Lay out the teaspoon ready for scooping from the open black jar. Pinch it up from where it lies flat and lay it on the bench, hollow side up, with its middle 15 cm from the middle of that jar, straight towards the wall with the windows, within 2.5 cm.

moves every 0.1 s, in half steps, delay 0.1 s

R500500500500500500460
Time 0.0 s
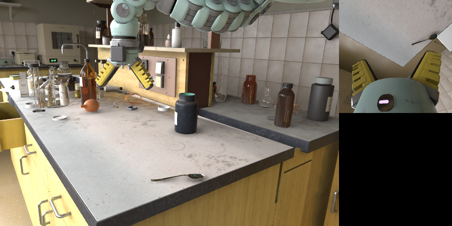C515 R472525418501600499599499483087e512474422

R508508497500488500460
R520522490500472500460e520522476
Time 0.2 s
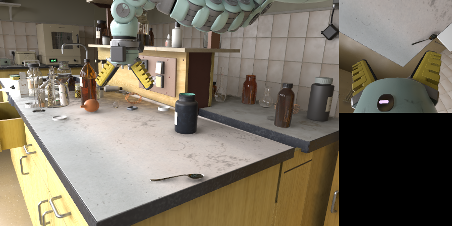C515 R472525418500600499599499484087e512474422

R533536482500454500500e533530467
R540544477500442500500
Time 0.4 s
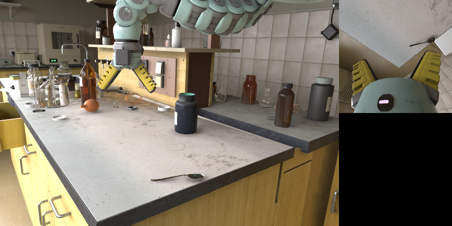C515 R475528417501600499600499497084e514476420

R543548476500436500460
R545550475502434501460
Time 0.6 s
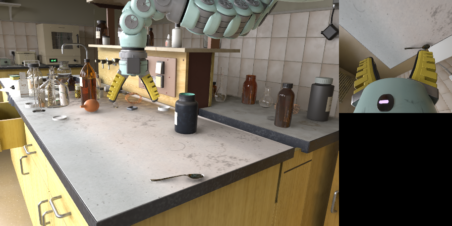C515 R479533415501600499598499519071e518479417

R546550478502434501462
R546550478500434500500e548542474
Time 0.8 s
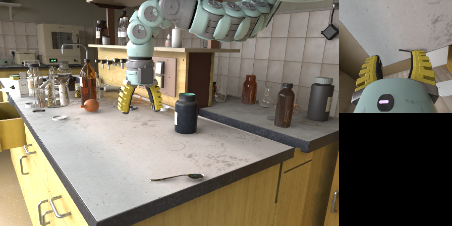C515 R483537413501600500593499536059e523482414

R544550477500434500500e545544480
R542548478501434503500
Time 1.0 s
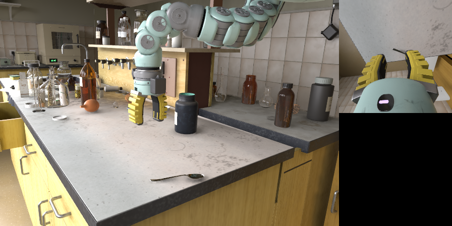C515 R488542410501600499582499557042e528486411

R545548475500434500500
R547550476500434500500
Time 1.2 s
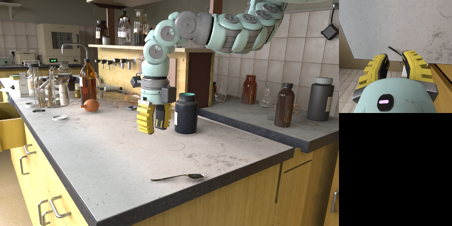C515 R493549408500600500561500579030e532490409

R544550477502434501500
R543550479500434500500
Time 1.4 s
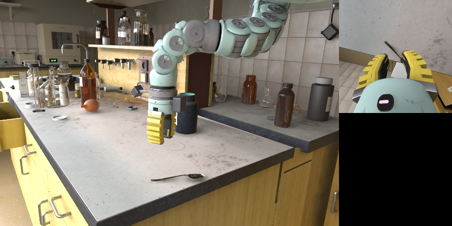C515 R497553406500600500546500589030e537493408

R541550480500436500500
R537552482500438500500
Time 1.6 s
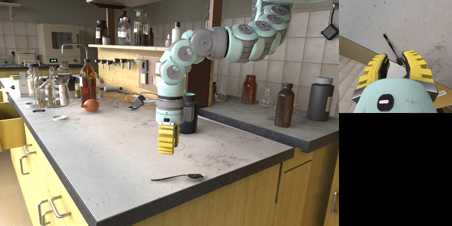C515 R503559403500600500518500598030e541495407

R529546485500452500500
R515536492499476502500
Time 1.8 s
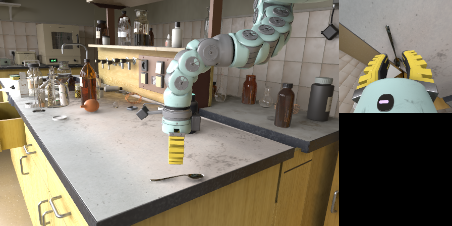C515 R507565401500600500496500600030e544498407

R505522498
R503508499500500500500
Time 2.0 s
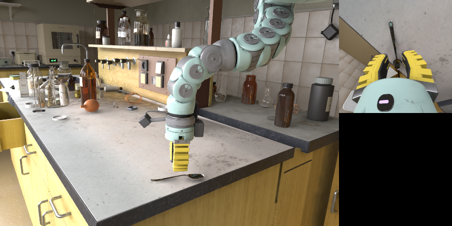C515 R508568400500600500490500599030e545500407

hold
hold
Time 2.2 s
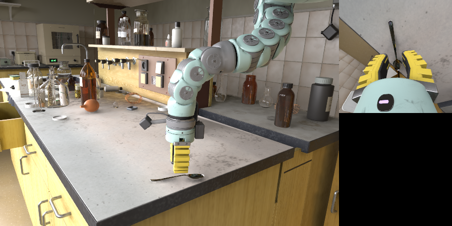C515 R508569400500600500490500599030e545501408

hold
R500504500
R500514500e500514500
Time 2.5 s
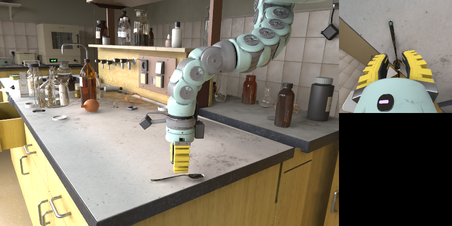C515 R508569400500600500490500599030e545501408

R500520500e500520500
R500514500e503516499
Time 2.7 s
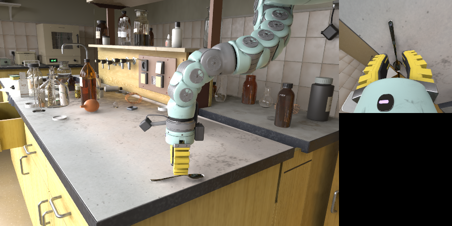C515 R508570400500600500490500599030e545502408

hold
hold
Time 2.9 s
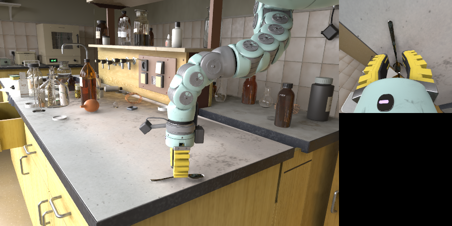C515 R508572400500600500490500599030e545504408

hold
hold
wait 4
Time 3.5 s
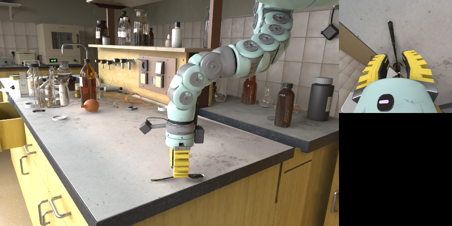C515 R508572400500600500490500599030e545504408

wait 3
R504504502
R506508501
R508510502
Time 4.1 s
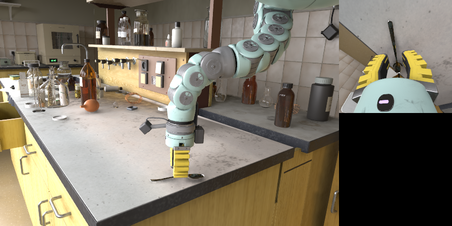C515 R508572400500600500490500599030e545504408

R508508502
R508508502
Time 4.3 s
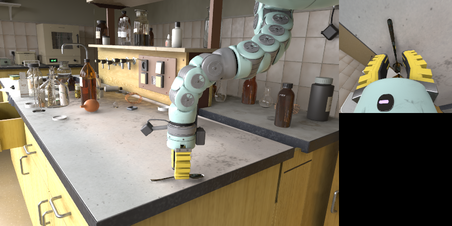C515 R509573400500600500490500599030e546505408

R504510500
R502512501
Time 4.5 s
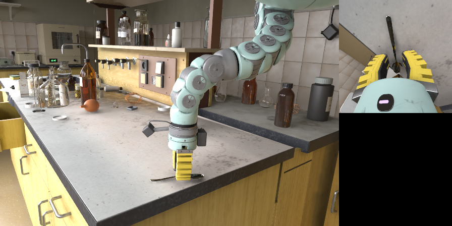C515 R510574400500600500490500599030e547505408

R499512502
R499510502
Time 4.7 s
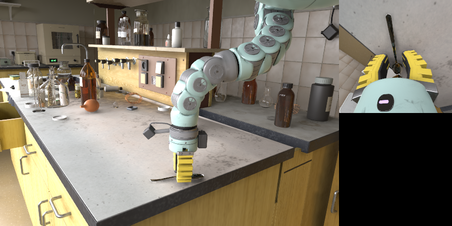C515 R510575400500600500490500599030e546506408

R497510501
R500512500
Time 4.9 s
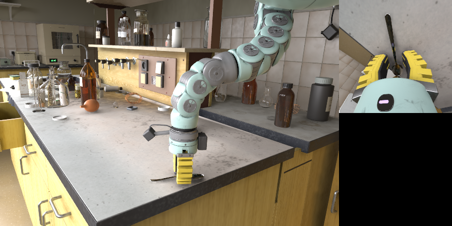C515 R510576400500600500490500599030e546506409

R500512500
R500500500500500500497
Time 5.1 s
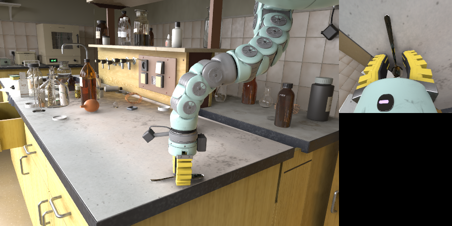C515 R510577400500600500490500599030e545506409

R500500500500500500506
hold
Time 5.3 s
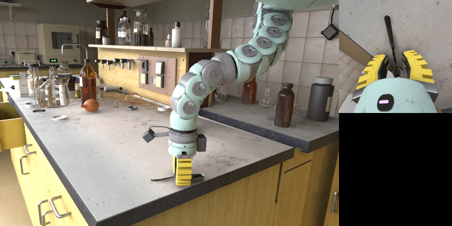C515 R510577400500600500490500600030e545506409

hold
R502500501500500500509
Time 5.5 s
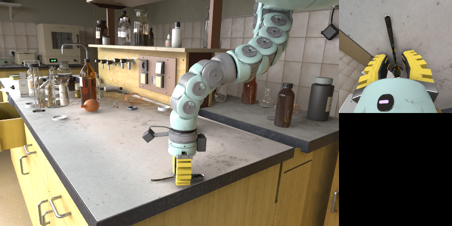C515 R510577400500600500490500600029e545506409

hold
R503500499500500500490
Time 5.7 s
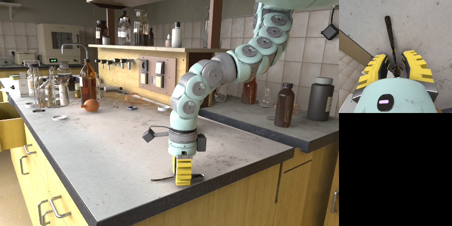C515 R510577400500600500490500600029e545506409

R501502498
R500504500
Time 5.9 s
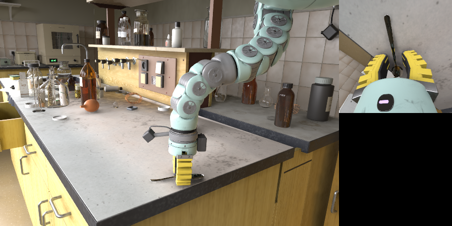C515 R510577400500600500490500600030e546506409

hold
R500504500502500501475
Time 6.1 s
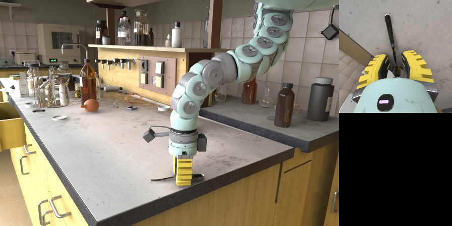C515 R510577400500600500490500600028e546506409

hold
hold
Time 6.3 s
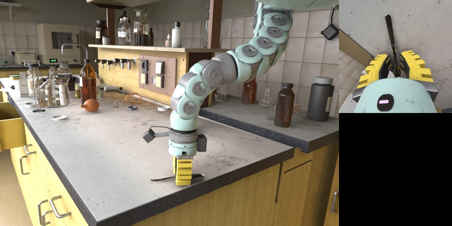C515 R510577400500600500490500600018e545506409

R499502506500500500500
hold
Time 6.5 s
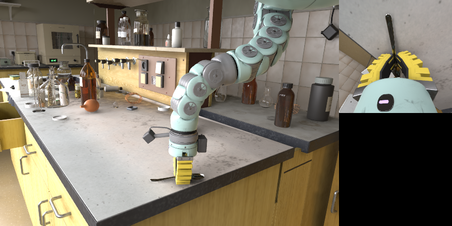C515 R510577400500600500490500600005e545507409

hold
R500500500
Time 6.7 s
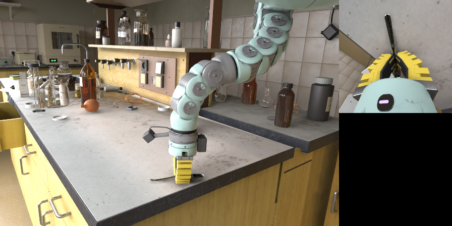C515 R510577400500600500490500599004e546507409

R500492500
R500480500
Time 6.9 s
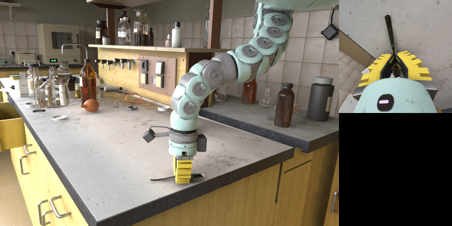C515 R510577400500600500490500600003e546507409

R499468497
R498462499
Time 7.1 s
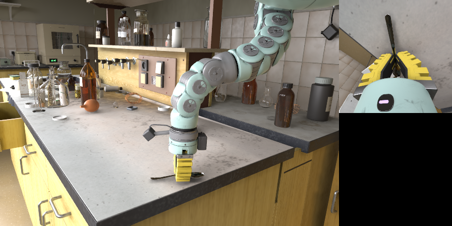C515 R510575400500600500490500599002e546506408

R501466498
R500476500
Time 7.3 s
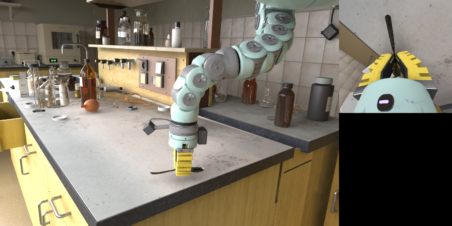C515 R510571400500600500490500600002e547504407

R498488499
hold
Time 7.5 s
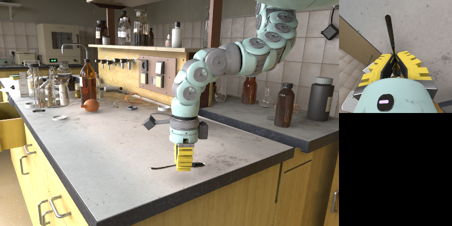C515 R510569400500600500490500599002e548502406

hold
hold
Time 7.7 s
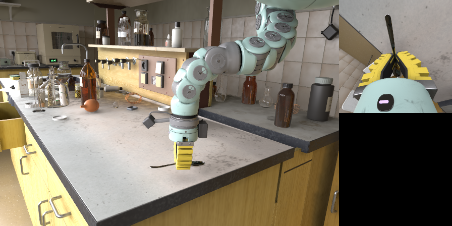C515 R510568400500600500490500599002e548502406

R495496520500502500500
R489494541500504500500
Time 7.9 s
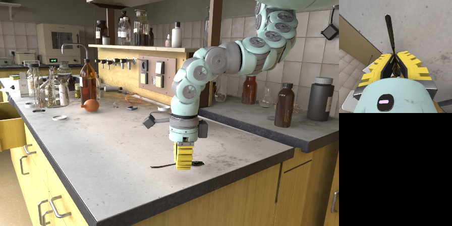C515 R510568400500600500490500599002e548502406

R480492570500506500500
R476490588500508500500
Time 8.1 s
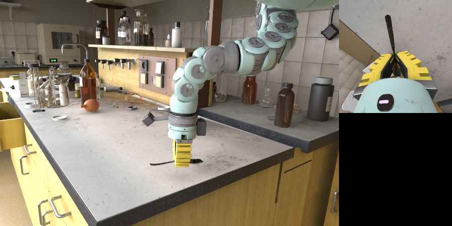C515 R509568404500600500491500600002e548502407

R471492602500510500500
R471494602500510500500
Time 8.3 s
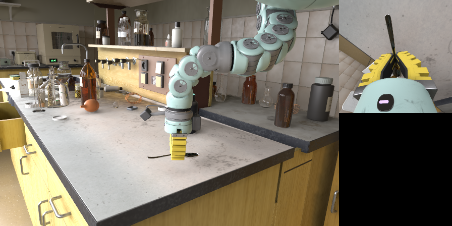C515 R507567411500600500493500600002e546503411

R471494603501510498500
R471496602500510500500
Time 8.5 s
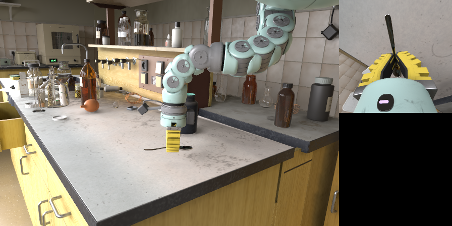C515 R504566421500600500497500600002e542504416

R471498603502510501500
R473500602502510501500
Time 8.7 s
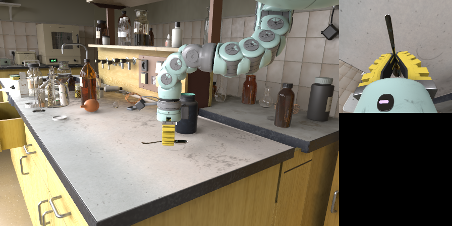C515 R501566432500600500501500600002e538505423

R472502600500510500500
R473504598500508500500
